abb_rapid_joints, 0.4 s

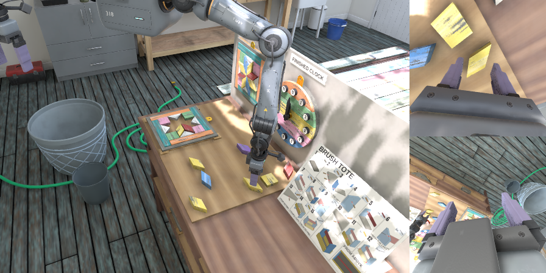R joints 129 11 -119 83 -75 41 158, 529 -77 635, 0 0 -100, 0 -100 0, 94. L joints 10 77 -83 79 -17 -2 2, 142 589 76, 0 0 -100, 100 5 0, 56. Torso joints 755. Base. Camera 1057 757 1034, -71 -31 -63, -41 91 1
T_ROB_R: MoveAbsJ [129.2,10.8,-119.3,83.1,-74.8,40.6,157.7], vmax, fine, tool0;
T_ROB_R: g_MoveTo 94.0;
T_ROB_L: MoveAbsJ [9.5,77.4,-82.8,79.5,-16.5,-2.4,2.0], vmax, fine, tool0;
T_ROB_L: g_MoveTo 56.2;
Set_torso [754.6];
Set_base [0.0,0.0,0.0];

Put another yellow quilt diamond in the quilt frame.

T_ROB_L: MoveAbsJ [9.0,72.0,-82.9,72.2,-15.7,-0.8,0.9], vmax, fine, tool0;
Set_base [-0.1,-0.1,0.0];
